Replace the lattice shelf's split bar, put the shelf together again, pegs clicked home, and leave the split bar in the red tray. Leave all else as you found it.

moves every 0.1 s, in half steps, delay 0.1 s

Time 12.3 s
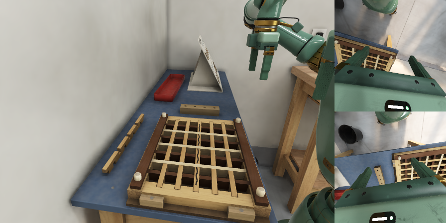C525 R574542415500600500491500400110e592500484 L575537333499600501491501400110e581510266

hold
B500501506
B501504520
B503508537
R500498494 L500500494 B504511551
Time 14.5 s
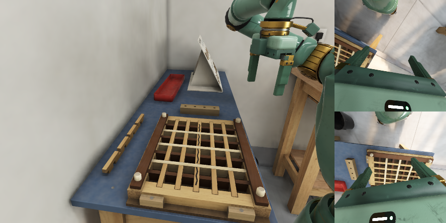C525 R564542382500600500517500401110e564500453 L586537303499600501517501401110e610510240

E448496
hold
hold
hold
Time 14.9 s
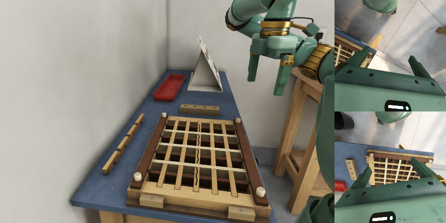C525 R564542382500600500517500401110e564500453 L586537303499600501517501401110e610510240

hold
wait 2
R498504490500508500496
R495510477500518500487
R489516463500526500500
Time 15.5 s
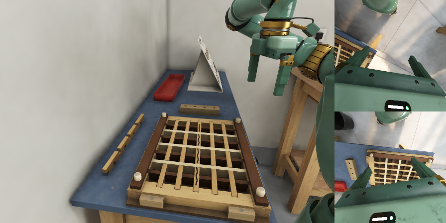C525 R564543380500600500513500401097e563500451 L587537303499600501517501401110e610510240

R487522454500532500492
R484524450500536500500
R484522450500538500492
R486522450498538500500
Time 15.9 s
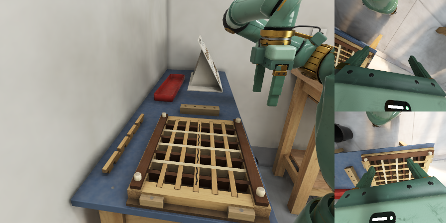C525 R560547370500600501488501401081e558502441 L586537303499600500517501401110e610510240

R486524448499536502491
R484522450500536502500
R484522450500538500492
R484524450498538500500
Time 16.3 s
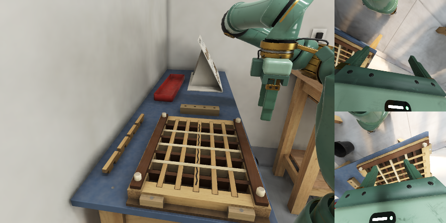C525 R557552359500600501461501408064e555505430 L586537303499600500517501401110e610510240

R486524450498536500492
R486522450499536502500
R486524450500536502491
R484526450500536500500
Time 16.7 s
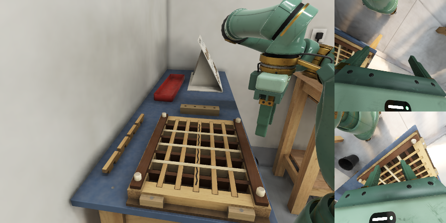C525 R553558348500600501437501422047e554509419 L586537303499600500517501401110e610510240

R484526450498536500492
R484528450499536502500
R486532450499536502492
R486536450498536500500
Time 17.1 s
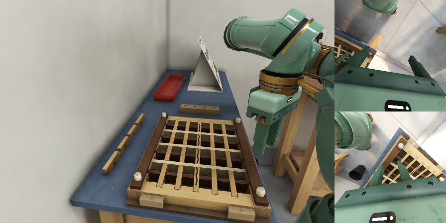C525 R550564337500600501418500442031e554513408 L586537303499600500517501401110e610510240

R487542452498534500497
R490542465500526502500
R493538481500516502500
R498522490
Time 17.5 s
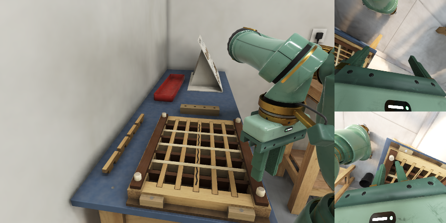C525 R547573329500600501408500462028e554520400 L586537303499600501517501401110e610510240

R500508498
R500500500498500500500
hold
hold
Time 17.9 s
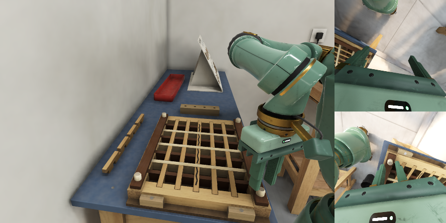C525 R547575328500600500407500464028e554520400 L586537303499600501517501401110e610510240

hold
hold
R502498501
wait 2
R504510499
R505522497
R504524499
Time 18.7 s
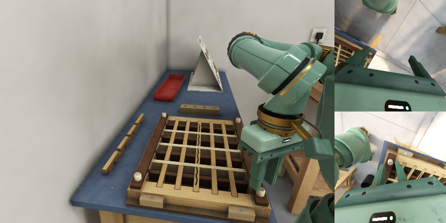C525 R547576328500600500407500463028e554522400 L586537303499600501517501401110e610510240

R502518500
R500510500
hold
hold
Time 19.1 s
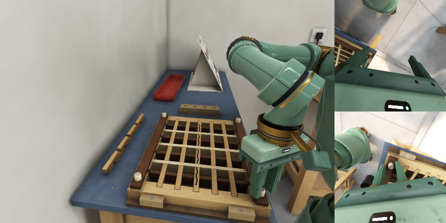C525 R547580327500600500407500463028e554523400 L586537303499600501517501401110e610510240

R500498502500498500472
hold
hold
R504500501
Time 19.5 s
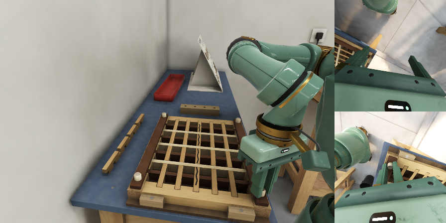C525 R547580327499600500407499463015e554523400 L586537303499600501517501401110e610510240

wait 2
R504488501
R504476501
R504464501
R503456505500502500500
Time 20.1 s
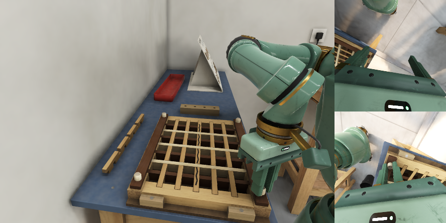C525 R547576327500600500407500463017e554521400 L586537303499600501517501401110e610510240

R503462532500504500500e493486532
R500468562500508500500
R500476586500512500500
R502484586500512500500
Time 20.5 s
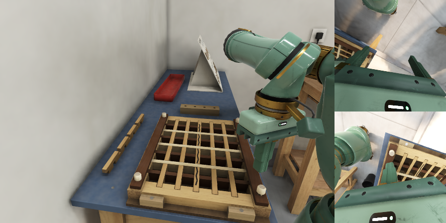C525 R547569339499600500405499468000e552518412 L586537303499600501517501401110e610510240

R504494551
hold
hold
R501496479500498500510
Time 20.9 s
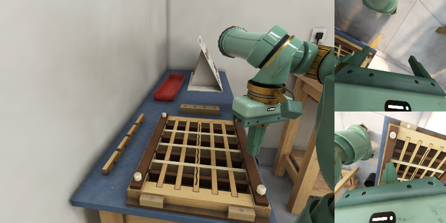C525 R548569345499600500404499471000e551517418 L586537303499600501517501401110e610510240

R501494459500494500524
R499504433500492500500
R500518420500490500504
R499528436500492500500
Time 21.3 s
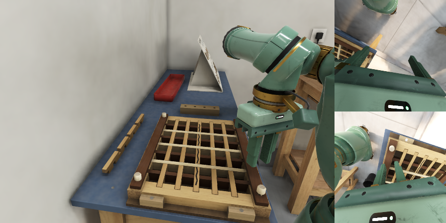C525 R547570332500600500406500465028e553518404 L586537303499600500517501401110e610510240

R500530463500494500500
R501520485
R501508496
hold
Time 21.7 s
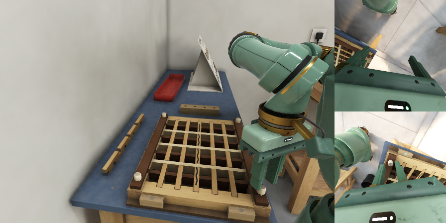C525 R547574327500600501407500463028e554520399 L586537303499600501517501401110e610510240

hold
hold
R500512500499500502500
R502526501
R502528501
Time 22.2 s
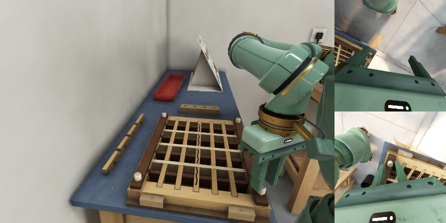C525 R547576327499600500407499463028e554522400 L587537303499600501517501401110e610510240

R500522500
R500512500
hold
hold
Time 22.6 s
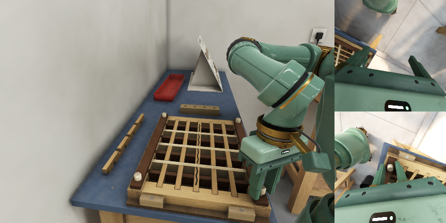C525 R547580327499600500407499463028e554524400 L586537303499600501517501401110e610510240

R500500502500500500472
hold
hold
hold
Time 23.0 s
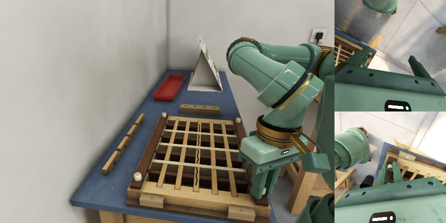C525 R547580327499600500407499463015e554524400 L586537303499600501517501401110e610510240

hold
hold
R502496500
hold
R502492500
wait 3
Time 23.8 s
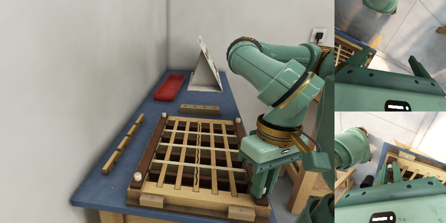C525 R547580327499600500407499463015e554524399 L586537303499600501517501401110e610510240

hold
R502474501
R501454506
R502462536500506500500
R502482569500510500500
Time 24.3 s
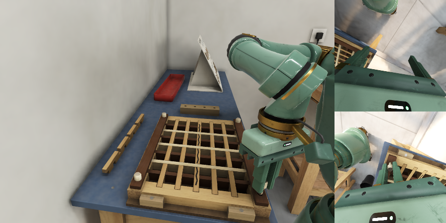C525 R547574328499600500407499463015e553519403 L587537303499600501517501401110e610510240

R502494594500512498500e480504591
R502498604501514498500e485508602
R503498608502514500500
R503498608502514500500
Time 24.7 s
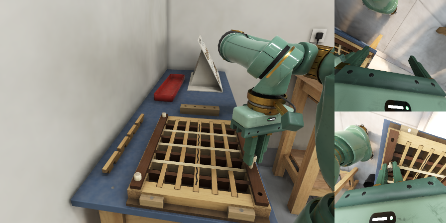C525 R547573348499600499404499472015e551520424 L586537303499600501517501401110e610510240

R503498610501516498500
R503498610501516498500
R503498610502514500500
R503500608502514500500
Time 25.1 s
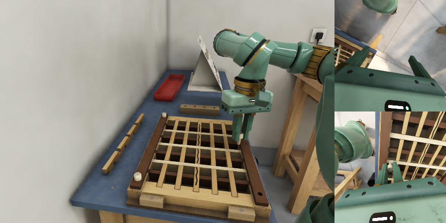C525 R548572372499600499401499483015e554520447 L586537303499600501517501401110e610510240

R503500608501514498500
R501500609501514498500
R501500609502516500500
R503500610502516500500
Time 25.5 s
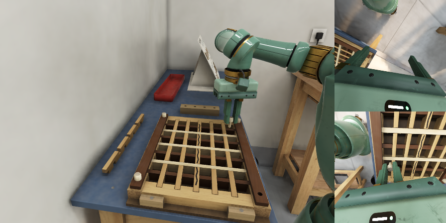C525 R548572395499600499400499494015e565522469 L586537303499600501517501401110e610510240

R503502610502514500500
R503502608502514500500
R503502608502514500500
R503504608502514500500
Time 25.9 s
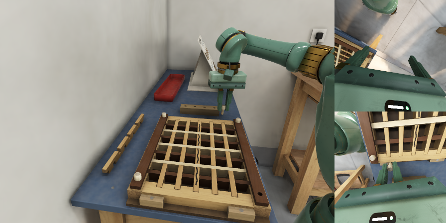C525 R548572418499600499400499505015e581525486 L586537303499600501517501401110e610510240

R503506608502514500500
R501510602502514500500
R502512580502512500500
R502514553502508500500
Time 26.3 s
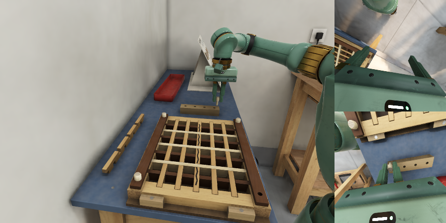C525 R549574440499600499401499515015e597530495 L587537303499600501517501401110e610510240

R500514527
R500510508
R500506502
hold
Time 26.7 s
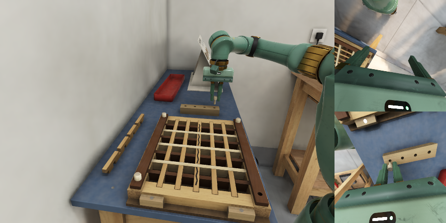C525 R549577444499600499401500517015e599531496 L586537303499600501517501401110e610510240

hold
R502500500
hold
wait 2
R502510500
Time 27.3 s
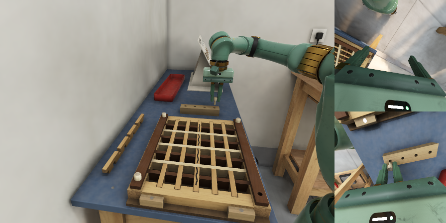C525 R549577444499600499401499517015e600531496 L586537303499600501517501401110e610510240

R503520497
R501520498
R500516500
R502518500
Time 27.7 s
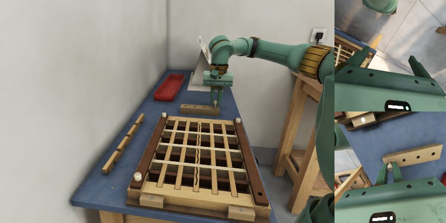C525 R549581444499600499401500517015e600532496 L586537303499600501517501401110e610510240

R502520500
R502512500
hold
hold
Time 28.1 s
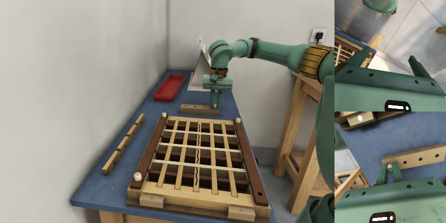C525 R549584444499600499402499517015e600532497 L586537303499600501517501401110e610510240

R500502500
R500504500500500500513
hold
hold
hold
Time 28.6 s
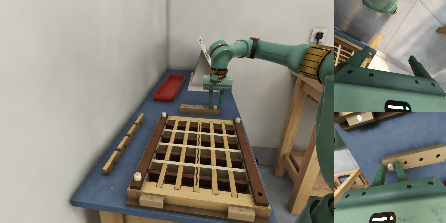C525 R549584444499600499402499517028e600532496 L586537303499600501517501401110e610510240

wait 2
R500484500
R503468495
R510456473
R517456449
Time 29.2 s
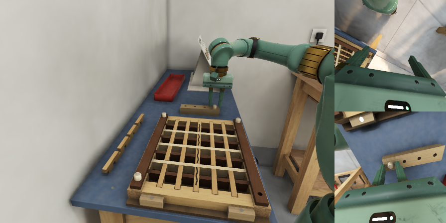C525 R549580443499600499402499517028e598531496 L586537303499600501517501401110e610510240

R522464427
R525474416
R528482411e437476461
R530488409e437472457
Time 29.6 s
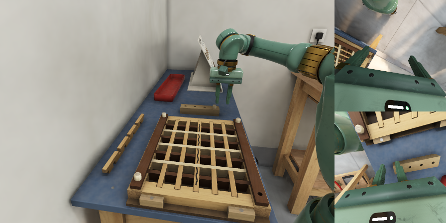C525 R554573427499600500402499517028e587527490 L586537303499600500517501401110e610510240

R528494411e435480450
R526500418e439488451
R518508438
R512514462
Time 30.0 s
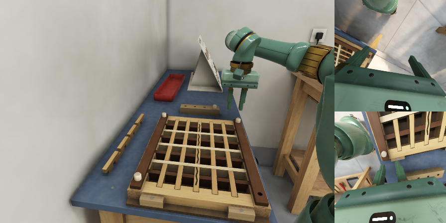C525 R560572409499600500401499517028e574523479 L586537303499600500517501401110e610510240

R507512484
R503506495
hold
hold
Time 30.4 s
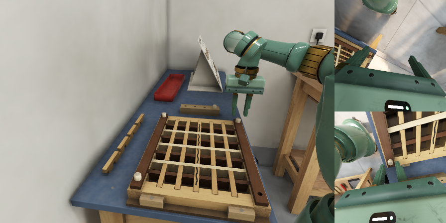C525 R561575406499600500402499517028e572524478 L586537303499600501517501401110e610510240

hold
R502514500
R502528500
R502530501
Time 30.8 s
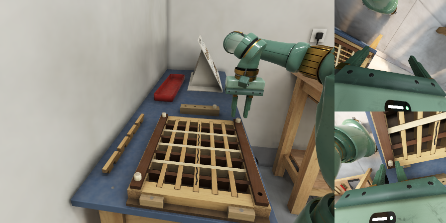C525 R561578406500600500401500517028e572525478 L587537303499600501517501401110e610510240

R500522502
R502512500
hold
hold
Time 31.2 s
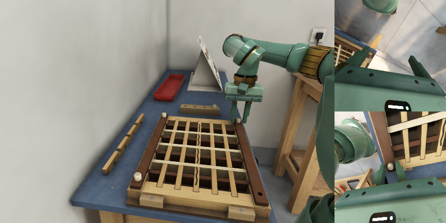C525 R561581406500600500401500517028e572527478 L586537303499600501517501401110e610510240

R500498500498500500472
hold
hold
hold
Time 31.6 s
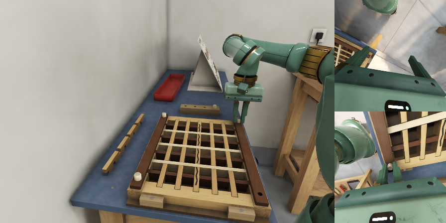C525 R561581406499600499402500517015e572527478 L586537303499600501517501401110e610510240

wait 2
R502478501
R502458501
R502448500
R502450500
